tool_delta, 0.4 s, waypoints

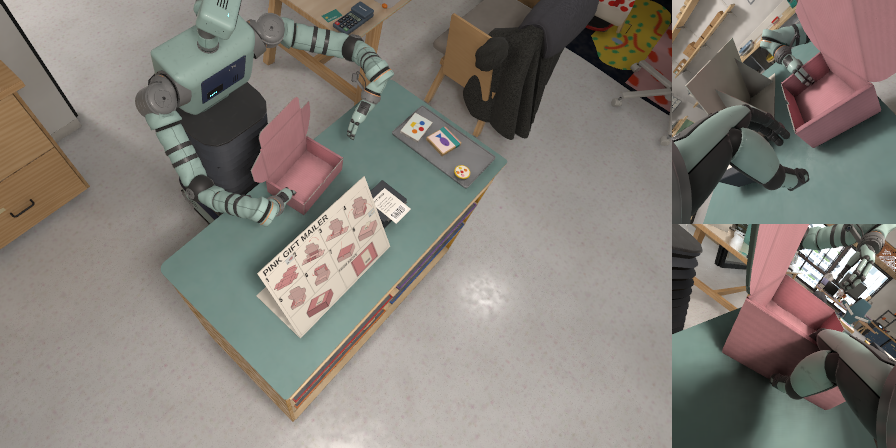R -106 1403 807, -5 96 27, 67 -17 72, 6, tips 13 36 103, 18 53 105, 4 56 104. L 126 1276 1017, -11 99 -2, 39 7 92, 44, tips 12 -11 104, 18 -67 105, 4 -67 105. Base. Camera 2239, 5 89 46, 100 -5 0

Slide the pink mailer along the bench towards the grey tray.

R499498509501503501494t502517493i499489496m500496499 L498499500500500500501i501500500m500499499 B500500500
